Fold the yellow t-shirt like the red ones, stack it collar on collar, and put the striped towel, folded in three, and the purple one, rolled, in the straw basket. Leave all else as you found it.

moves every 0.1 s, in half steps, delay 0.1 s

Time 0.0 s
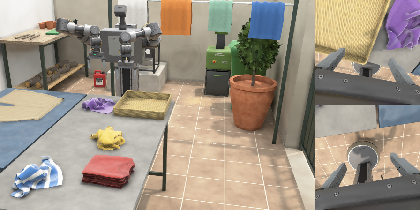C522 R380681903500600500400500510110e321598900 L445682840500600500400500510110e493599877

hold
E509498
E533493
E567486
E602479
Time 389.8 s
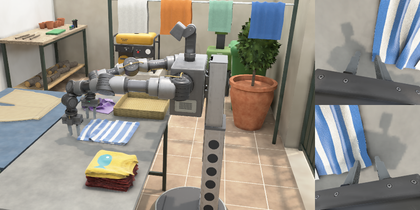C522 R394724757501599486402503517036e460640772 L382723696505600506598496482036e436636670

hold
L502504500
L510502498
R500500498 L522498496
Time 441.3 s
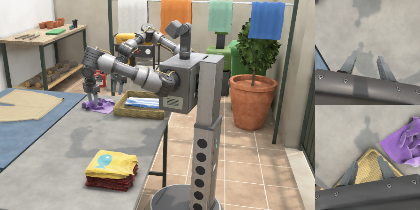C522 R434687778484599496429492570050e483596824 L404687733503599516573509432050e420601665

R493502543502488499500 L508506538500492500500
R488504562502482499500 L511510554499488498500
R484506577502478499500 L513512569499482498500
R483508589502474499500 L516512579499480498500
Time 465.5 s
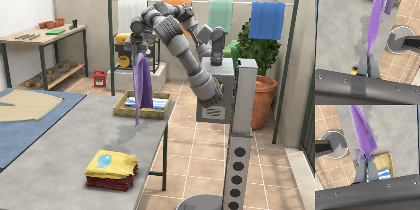C522 R479614743484598486403487520006e541558791 L470614688489597520598514485004e511558620

hold
hold
hold
hold
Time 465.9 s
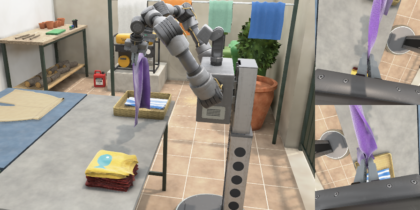C522 R479614743484598486403487520006e541558791 L470614688489597520598514485004e511558620

hold
hold
hold
hold
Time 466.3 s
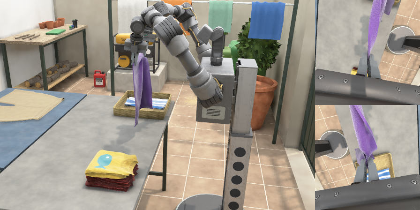C522 R479614743484598486403487520006e541558791 L470614688489597520598514485004e511558620

hold
hold
hold
hold
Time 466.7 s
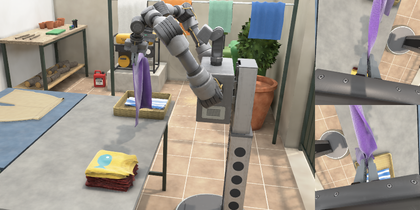C522 R479614743484598486403487520006e541558791 L470614688489597520598514485004e511558620

hold
hold
hold
hold
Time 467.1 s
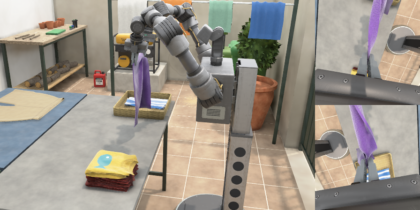C522 R479614743484598486403487520006e541558791 L470614688489597520598514485004e511558620

hold
hold
hold
hold
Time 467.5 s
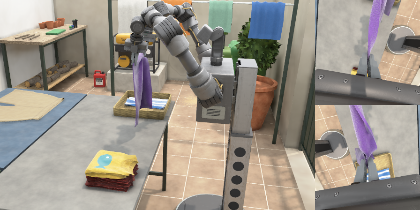C522 R479614743484598486403487520006e541558791 L470614688489597520598514485004e511558620

hold
hold
hold
hold
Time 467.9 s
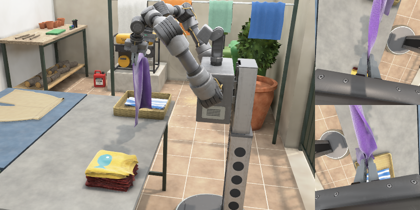C522 R479614743484598486403487520006e541558791 L470614688489597520598514485004e511558620

R502504500 L502500500498500498500
R504510499500498498500 L502502500
R506520499501498496500 L506504501497500496500
R508528497505500495500 L509506503
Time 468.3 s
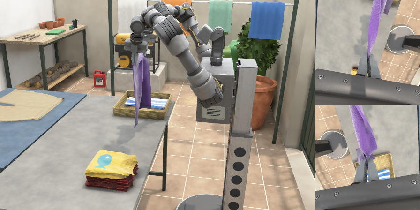C522 R480616742484598486403487519006e540559792 L470615688490598519598513485004e511558621

R511536494507500493500 L511508502497502494500
R513540492507500493500 L512510500497502494500
R513544494505498493500 L514510500497500494500
R511544494505498493500 L514510502497500494500
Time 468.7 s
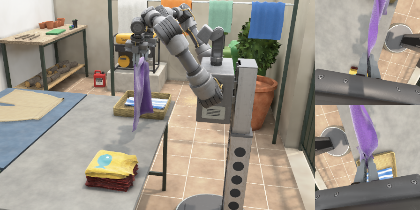C522 R482624741489599490402491519006e537561791 L472616688493598517598510484004e511558622

R511544496507500491500e483508493 L513508504497502492500
R511544494507500493500e484506489 L513508502497502492500
R511538494505500493500 L512508500497500494500
R509532494505498493500 L510508500497500496500
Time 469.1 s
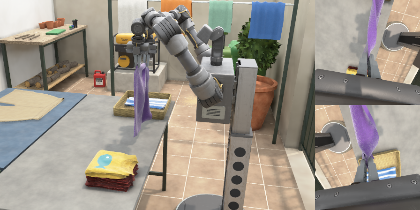C522 R484633740494600495402495518006e533563790 L475618688498599515598505483004e510558623

R508522497 L509506503e507496503
R504514499502500498500 L504504501500500498500e510494500
R504506499
R502502500
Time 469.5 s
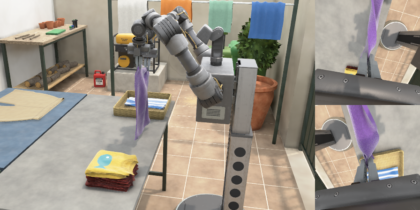C522 R485637740496600497402497517006e531564789 L476620689499599514599503483004e511558623

hold
hold
hold
hold
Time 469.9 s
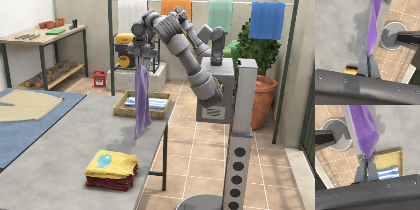C522 R485637740496600497402497517006e531564790 L476619689499599514599503483004e511558623

hold
hold
hold
hold
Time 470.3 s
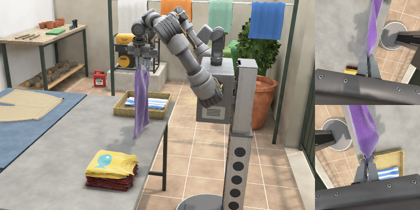C522 R485637740496600497402497517006e531564790 L476619689499599514599503483004e511558623

hold
hold
hold
hold
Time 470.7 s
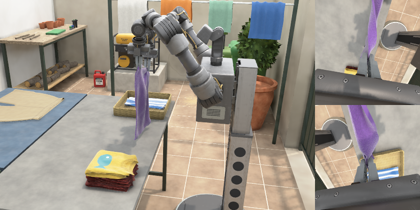C522 R485637740496600497402497517006e531564790 L476619689499599514599503483004e511558623

hold
hold
hold
hold
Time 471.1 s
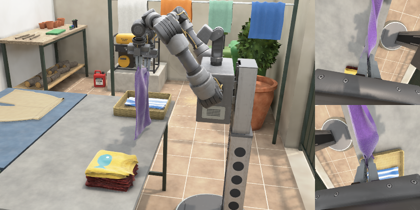C522 R485637740496600497402497517006e531564790 L476619689499599514599503483004e511558623

hold
hold
hold
hold
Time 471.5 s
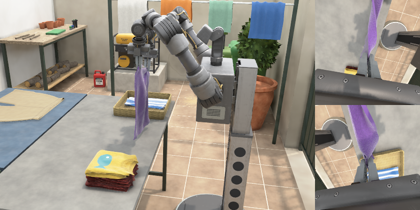C522 R485637740496600497402497517006e531564790 L476619689499599514599503483004e511558623

hold
hold
hold
hold
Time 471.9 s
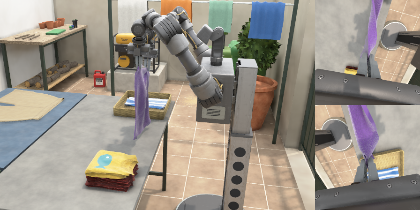C522 R485637740496600497402497517006e531564790 L476619689499599514599503483004e511558623

hold
hold
hold
hold
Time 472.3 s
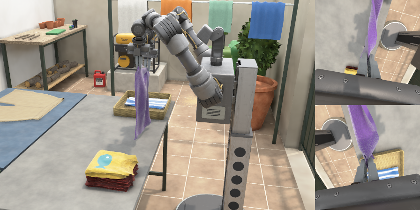C522 R485637740496600497402497517006e531564790 L476619689499599514599503483004e511558623

hold
hold
hold
R502500500 L502500500
R506502501499500496500 L510502500499502496500
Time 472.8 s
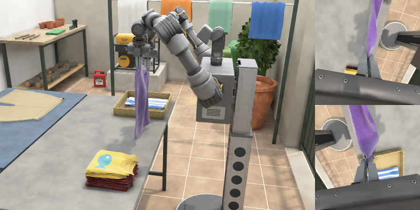C522 R485637740496600497402497517006e531564790 L476619689499599514599503483004e511558623

R513506502499500492500 L520508501499502492500
R521512503500500486500 L533518500498502486500
R525522502499498482500e494504501 L536530500497502482500
R514534502497498484500e486510502 L522542500497502484500
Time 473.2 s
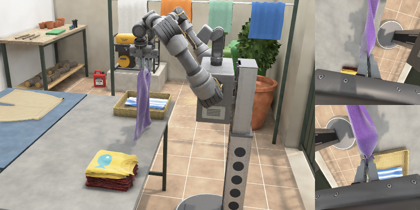C522 R489640740505600496402505517006e530565790 L482623689507599512598495482004e509559622

R498544502498500488500 L500552502498502488500
R483552505 L477556506
R469554507 L461558507
R463550508 L455554508
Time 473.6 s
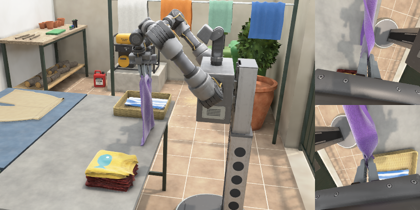C522 R486650741510599495402511517006e524570791 L479634690513599511598490481004e501565623

R461544507 L453550508
R457540507 L451544509
R455538508 L449542509e478522526
R453538508 L445542510e478522528
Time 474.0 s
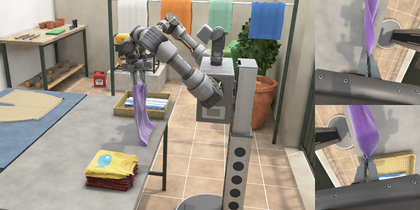C522 R477659743510599495402511517006e517576788 L468644691513599511598490481004e495571628

R453538508 L445544510e477526530
R455538508 L447546509
R457540507 L449546511502500502500
R459538507500500502500 L451546509501500504500
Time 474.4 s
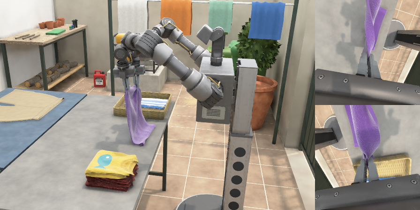C522 R468667744510599495402511517006e512582785 L457654694512599512598490481004e490577634

R459540507 L451548509501500506500
R459540507500500502500 L451548509501500506500
R459540507500500502500 L451546508
R459540507 L451548509501498504500
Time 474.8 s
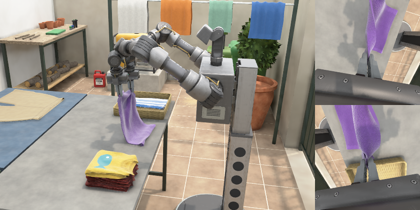C522 R459676746509599495402510517006e506589781 L447664695509599512598493481004e485584639

R461540507500500502500e480526479 L451548510501498506500
R461540507 L451548509501500506500
R461540507500500502500 L453548508501500506500
R461540507 L453548508
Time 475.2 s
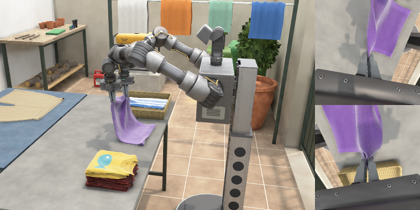C522 R451684747508600495402509517006e502595776 L436674697506599513598497482004e480592645

R461540507500500502500e477548486 L453548510501500506500
R461538507501500504500e478552490 L451548509501498508500
R461538507499500504500 L451548509502498510500
R461538507499500504500 L451546509502498510500
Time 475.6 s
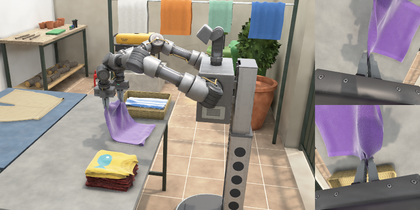C522 R442692749506600495402507517006e497605773 L426684699501599514598501483004e477601651

R461538507499500506500 L451546510502498512500e485556521
R461536507499500508500e485548484 L449548509502498512500e485560521
R461536507 L448548507502498512500e488560524
R461538507499502506500 L449548509502500512500
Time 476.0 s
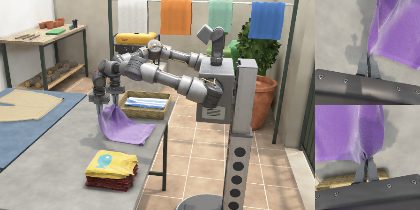C522 R434700750502600495401503517006e494615769 L416694701494599515598509484004e474613656

R461538507499502508500e489552473 L451548509502498512500
R463538506 L453548510502498514500
R465540506499500506500 L455550510502498514500
R466540504499500508500 L457552507502498514500
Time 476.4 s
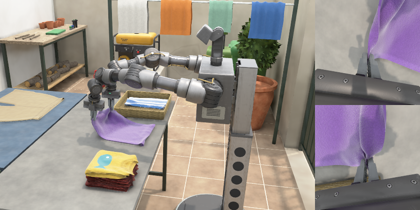C522 R426708751498600494402499517006e491626762 L406704703486598517597517485004e474625663

R468542505500500510500 L459554507502498514500
R470544505498500511500 L461556507503498516500
R474546504498502511500 L463558506503498516500
R476542504498502511500 L466554506502498514500
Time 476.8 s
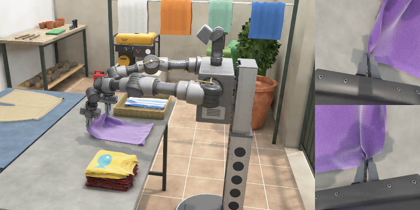C522 R420718753492599493402493518006e491636760 L398716704476595518596526487004e475639667

R480536503499500508500 L472546505502498512500
R486526502499500506500 L483532505502498510500
R492518501 L490520504
L494508501501500504500
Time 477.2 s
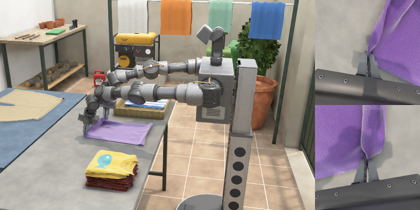C522 R417724753488599492402489518006e491641759 L394723705470594519594532488004e477648670

R500502500500500502500
hold
R500500500500500502500 L500498500500500502500
hold
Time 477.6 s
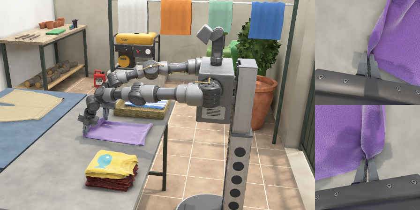C522 R417724753487599492402488518006e491641760 L394724705469593519594533488004e477648670

hold
L500500500
hold
hold
